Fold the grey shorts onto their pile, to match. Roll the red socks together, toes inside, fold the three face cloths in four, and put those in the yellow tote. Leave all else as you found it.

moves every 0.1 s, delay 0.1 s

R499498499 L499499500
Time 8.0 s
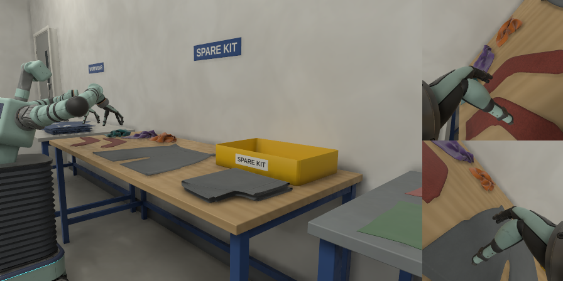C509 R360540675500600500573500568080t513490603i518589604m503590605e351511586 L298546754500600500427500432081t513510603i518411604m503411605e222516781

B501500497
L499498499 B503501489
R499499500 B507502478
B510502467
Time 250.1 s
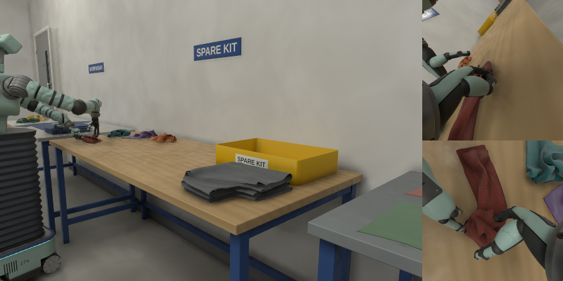C509 R292566767483577439521564574072t512498605i518581606m504585605e300518704 L269580767518598495406519527000t528435579i524408602m505467553e174520803

R499491496516500496500 L499499500
R499494496515500496500
R500496496515500496500
R500497495516499496500
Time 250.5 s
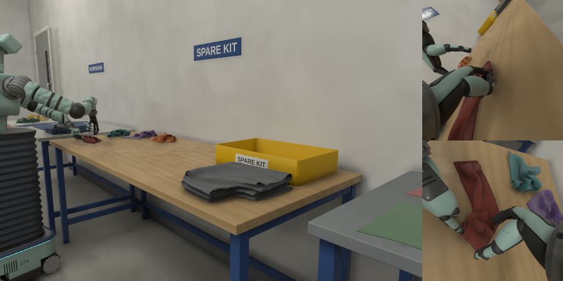C509 R293563766489591459525542587071t512497605i518581606m504581605e303523692 L269580767518598495406519527000t528435579i524408602m505467553e174520803

R499498493516498496500
R497499491516497496500
R497499490516498496500
R497499490516498497500
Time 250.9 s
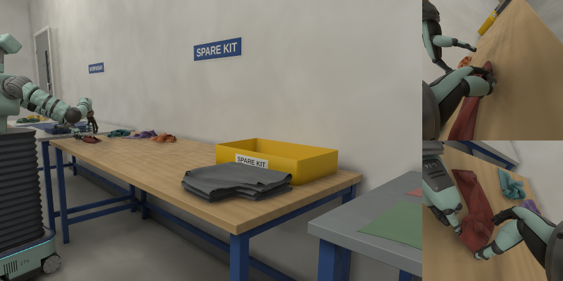C509 R293563764495598483524518596071t512497605i518581606m504581605e302528679 L269580767518598495406519527000t528435579i524408602m505467553e174520803

R497499489516498497500
R496499488516498496500
R495499486516498496500e485516465
R495500485516498496500
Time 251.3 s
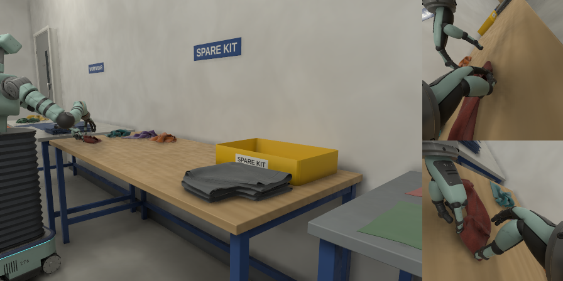C509 R292563760500600504521496598071t512497605i518581606m504581605e299534664 L269580767518598495406519527000t528435579i524408602m505467553e174520803

R495500486515498496500
R496500488512498497500
R497500492509498498500
R498500496505499499500
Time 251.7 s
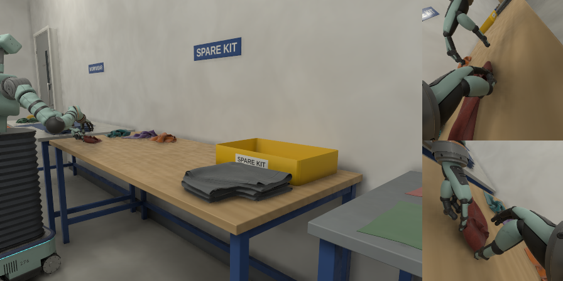C509 R291563755505596528517472594071t512497605i518581606m504581605e292539649 L269580767518598495406519527000t528435579i524408602m505467553e174520803

hold
hold
hold
hold
R498499501503500499500t500505500i500495500m500494500
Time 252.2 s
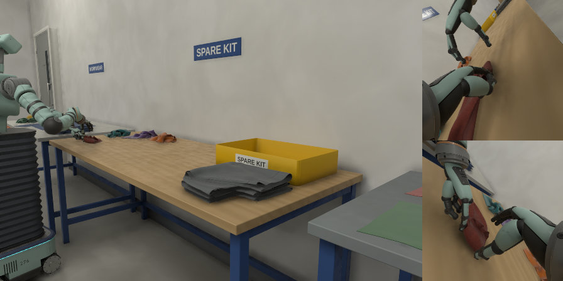C509 R291563754505595530516469594071t512497605i518581606m504581605e290540646 L269580767518598495406519527000t528435579i524408602m505467553e175520803

R499499502506499499500t500511500i500490500m500489500
R499501503509498499500t500511500i500489500m500488500
R499503504511497498500t500511500i500490500m499493500
R499504504512497498500t500503500i500498500m500499500
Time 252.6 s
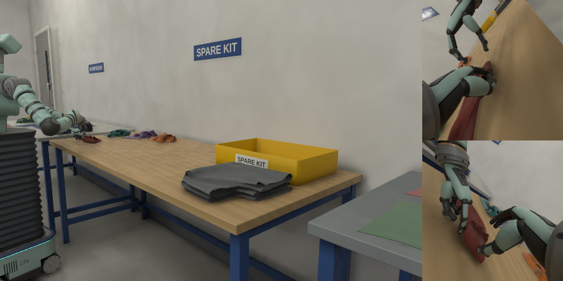C509 R291564756506591540514459590050t513507605i518571606m504570605e288541645 L269580767518598495406519527000t528435579i524408602m505467553e175520803

R499505503512497498500i500499500m500498500
R499506501510497499500m500499500
R499507500508498499500t500504500i500496500m500498500
R499510499506500499500t500501500i500498500m500498500
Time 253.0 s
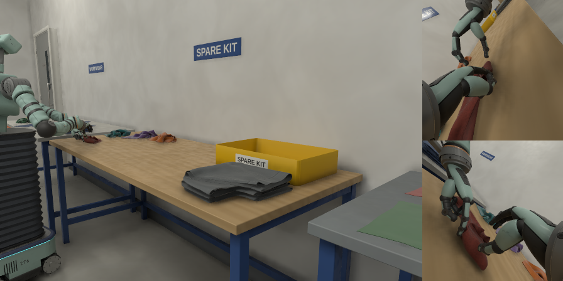C509 R291566757506584553509446584046t513509605i518569606m504568605e284543641 L269580767518598495406519527000t528435579i524408602m505467553e175520803

R499512499504500499500t500502500m500499500
R499513500503500499500t500506499i500496499m500497499
R498513500502500500500t500501500i500498500m500499500
R498510500i500501500
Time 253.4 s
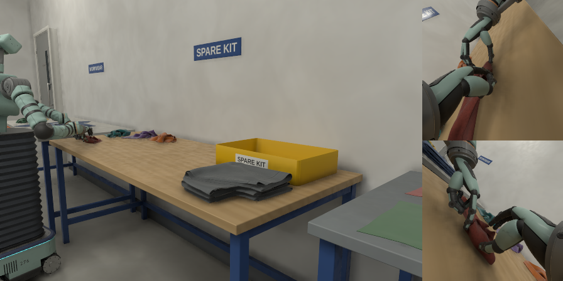C509 R291572757506580560508440580039t513514604i518564605m504566605e281545640 L269580767518598495406519527000t528435579i524408602m505467553e175520803

R499507502498500500500i500502500
R500505506494500500500
R500503509490500501500
R500502508487500501500
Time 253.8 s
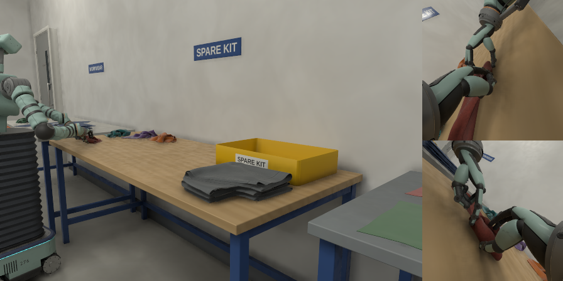C509 R291576759506583555509445583039t513514604i518566605m504566605e281546642 L269580767518598495406519527000t528435579i524408602m505467553e175520803

R500502507487500501500
R500501506487500501500t500497500
R500501505488500501500t500496500
R500501503490500501500
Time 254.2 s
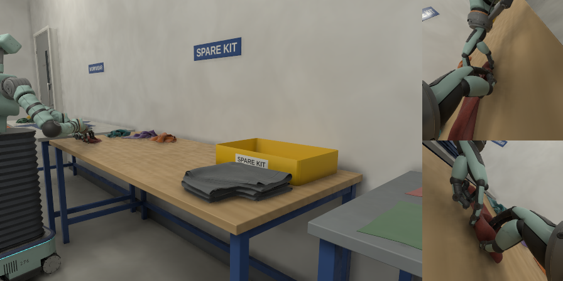C509 R291577761504593538509462592039t513514604i518566605m504566605e287544649 L269580767518598495406519527000t528435579i524408602m505467553e175520803

R499501501493500501500
R499500500496500501500t499496500
R499499500499500500500
hold
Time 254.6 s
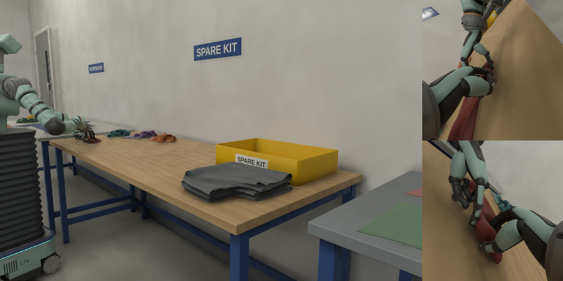C509 R291578762503596529510471595039t513514604i518566605m504566605e290542653 L269580767518598495406519527000t528435579i524408602m505467553e175520803

Rt499496501
Rt499496501
Rt500501501i500497500m500497500
R499500500500500500500t500504500i500495500m500495500 L498498500
Rt500505500m500495500 L497497500
R499500501499500500500t500505500i500495500m500495500 L495497500
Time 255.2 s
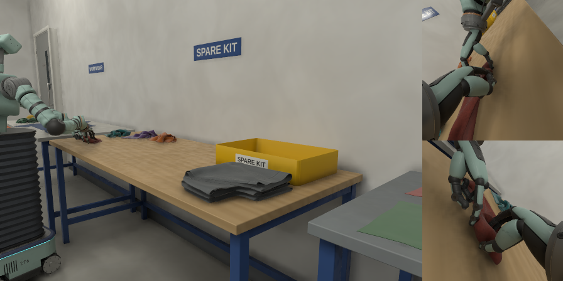C509 R291577762503596529510471595037t513514605i518564605m504564605e290542654 L269580767518598495406519527000t528435579i524408602m505467553e174520803

R499499502t500505500i500495500m500495500 L494497501
R499499502499500500500t500505500i500495500m500495500 L493496501
R499499502498500500500t500505500i500495500m500495500 L493495500
R499498501t500505500i500495500m500495500 L493495501
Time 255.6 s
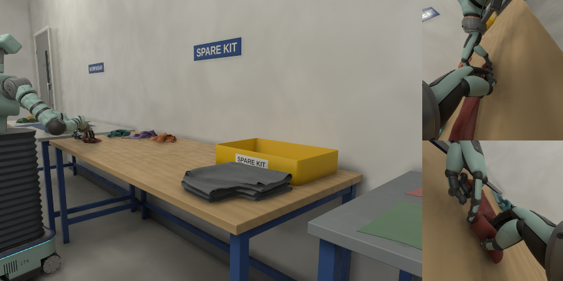C509 R291578762503596527510472596027t513519605i518559605m504559605e291542655 L267580767518598495406519527000t528435579i524408602m505467553e172520804

R499498501499500500500t500505500i500495500m500495500 L492495501
R499498501497500500500t500505500i500495500m500495500 L492495501
R499498502495500500500t500506500i500494500m500495500 L492495501
R499498503494499501500t500506500i500494500m500494500 L491495503
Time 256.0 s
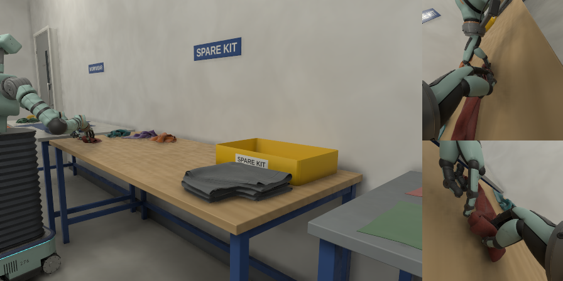C509 R291578763503597524510476597016t513525605i518554606m504553606e292541656 L264578768518598495406519527000t528435579i524408602m505467553e170519806

R499498503492499501500t500507499i500493499m500494499 L490494504
R499497503491499501500t500508499i500492499m500493499 L489494504
R499497503491499501500t500508499i500492499m500493499 L489494504
R499497502491498501500t500503499 L490494503
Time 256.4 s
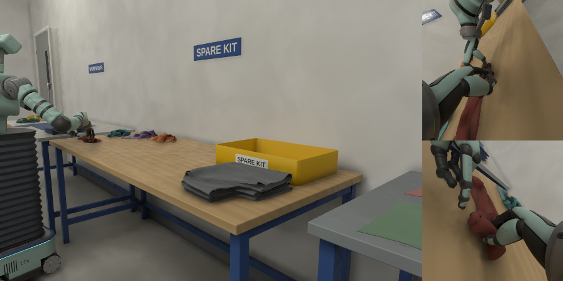C509 R291577764501599513509487599008t512528605i518549606m504549606e295539662 L260576769518598495406519527000t528435579i524408602m505467553e166518808

R499497502490498501500t501507498i499496498m500497498 L492494501
R499497503488498500500t501514496i499493497m500495497 L493495499500497500500
R499497504486497500500t502519494i499491496m500494497 L494496497500494500500
R499497503485496500500t502520494i499490496 L494496496500492500500
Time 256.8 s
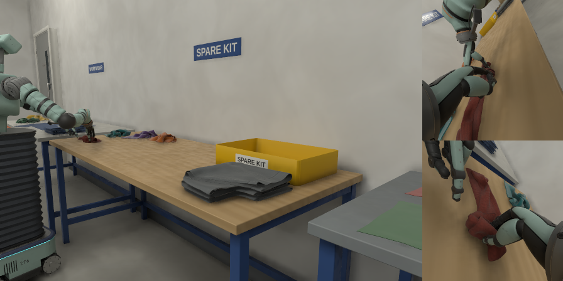C509 R291576765500600498506502600007t512527606i518546606m503546606e299535670 L257574770518598495405519525000t528435579i524408602m505467553e162518809

R498496503485495500500 L493496495500492500500
R498496503485495500500 L493496495500492500500
R498496503485496500500 L494496495500491500500
R498496503485496500500 L494497495500491499500
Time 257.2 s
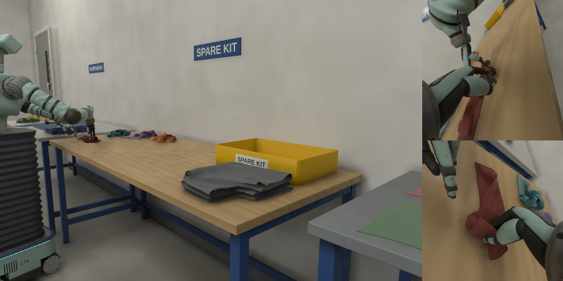C509 R291576766501597475499525597005t512528606i518545605m503547606e302529681 L254573769518598497403519514000t528435579i524408602m505467553e158523807

R498497502484495500500 L494497495501491499500
R498497502484495499500 L494497495501492500500
R498497503485495499500 L495497494500492500500
R497497503485495498500 L497498493500492500500
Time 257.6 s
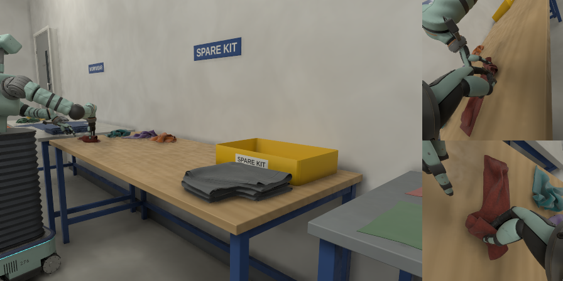C509 R291575766504588453493547588005t512528606i518545605m503546606e302524694 L252572767519598500402519500000t528435579i524408602m505467553e156529804

R496497503485495497500 L498498492500493500500
R497498503486495497500 L500497491500493500500
R497498503486495497500 L501498489500493500500
R496498502485495497500 L502498488501493500500
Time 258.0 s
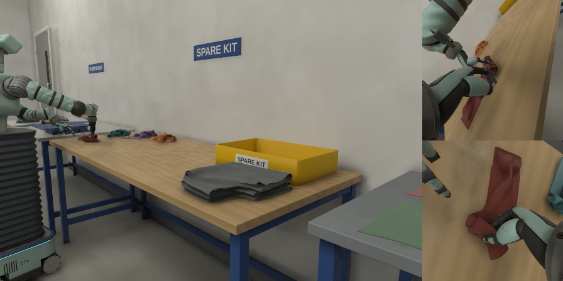C509 R290574767511575435489566575005t512528606i518545605m503546606e298519706 L251571764519598502402519489000t528435579i524408602m505467553e157534800

R496499502485495497500 L503498487501493500500e511509489
R496499503486495497500 L505498486500493500500
R496499502486495497500 L505498486500493500500
R496499501489496497500 L504498488500495500500
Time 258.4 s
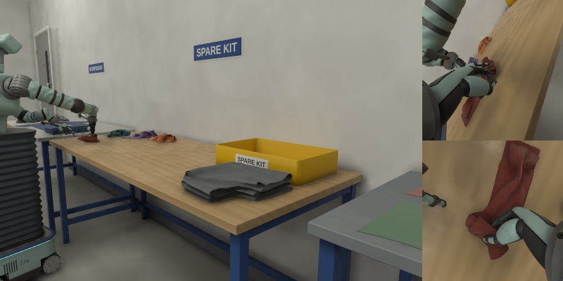C509 R289574768518560422487580559005t512528606i518545605m503546606e291516718 L253571759519598504404519480000t528435579i524408602m505467553e162539794

R497498501492497498500 L503498491500497500500
L502498495500498500500
hold
hold
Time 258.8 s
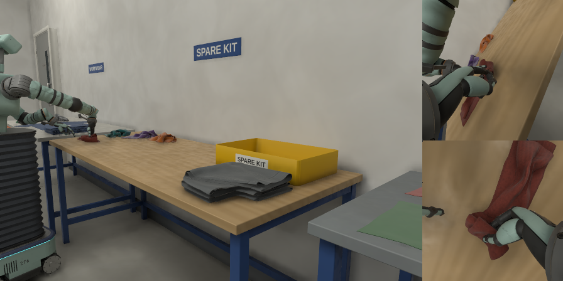C509 R288573769524547415487588545005t512528606i518545605m503546606e285515725 L255571755518598505406519473000t528435579i524408602m505467553e165542790

hold
R499498499500498500500 L504498496501497500500
R499498500500496500500 L509497493501494500500
R499499501500494500500 L514495491500491500500
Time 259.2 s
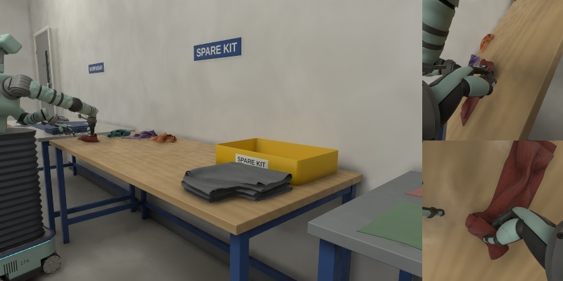C509 R288573769525547415487588546005t512528606i518545605m503546606e285515725 L255571755518598505406519472000t528435579i524408602m505467553e166543789

R500499502500492500500 L518495492500489500500
R500498502500492500500 L518495494500487500500
R500498502500492499500 L517496498501487499500
R499499502500491499500 L515497504501490499500e516498489
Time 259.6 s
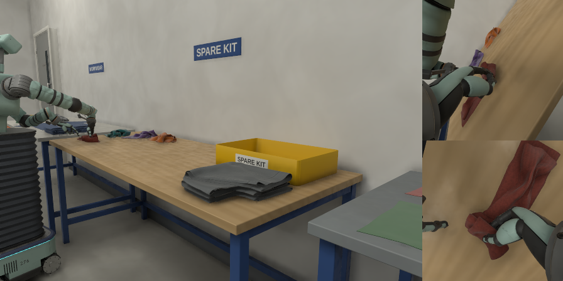C509 R289573770534547419481588544005t512528606i518545605m503546606e284516725 L263569752516598508412518456000t528435579i524408602m505467553e174546779

R499500503500491500500 L514498509500493499500e513494497
R499501504500492500500 L514499514500496500500e510492503
R498501503500493500500 L513500516e507490507
R498500501500495500500 L507502514
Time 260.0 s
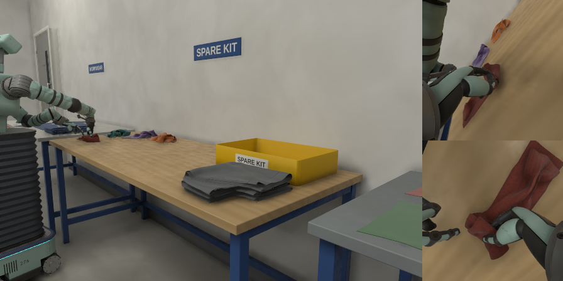C509 R289574772544547424476588541005t513528606i518545605m503546606e282516726 L270569756515598510418518446000t528435579i524408602m505467553e180545776

R499498500500497500500 L501504511
R499498499 L497508509
L495510508
L495510506
